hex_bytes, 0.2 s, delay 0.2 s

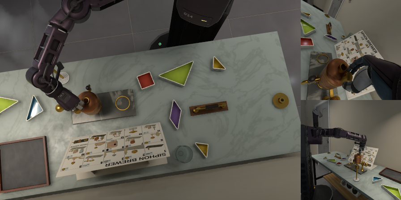R -288 1039 179, 0 100 0, 77 0 -63, 27, tips 13 19 105, 20 59 105, 5 59 105, -8 34 56, -18 33 50. Base. Camera 1266, 0 98 18, 100 0 0

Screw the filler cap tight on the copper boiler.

80C7FD8007FD7FB7F7C228048417FD8097C38008007C67FF800800800800800800800800800
